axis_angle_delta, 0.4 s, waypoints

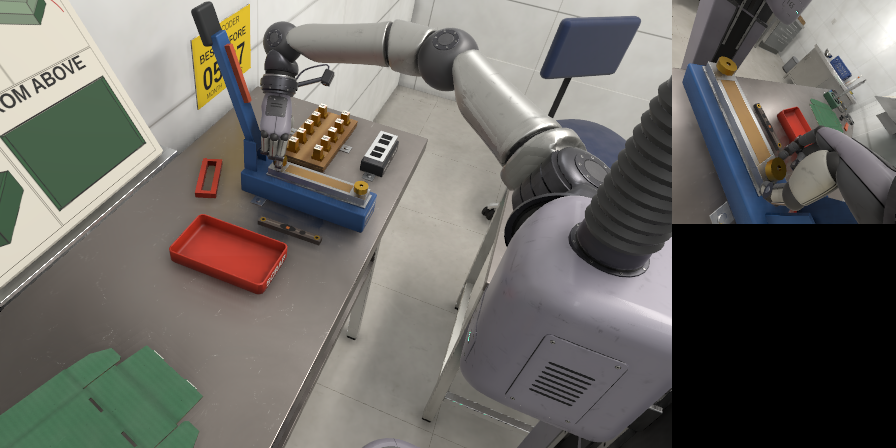R 519 -282 78, 0 0 -100, -33 94 0, 21, tips 12 15 104, 13 62 105, 6 36 62, -8 34 55. Base. Camera 186 395 645, 21 -69 -69, -92 -38 10

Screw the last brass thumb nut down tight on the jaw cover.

position: 0.0 0.0 0.0; rotation: -0.71 0.27 -0.65 0.1; gripper: 1.4; thumb: 0.0 0.4 0.0; index: 0.0 -0.6 0.0; middle: 0.0 0.1 -0.1; ring: 0.0 0.0 0.0
base: 0.0 0.0 0.0
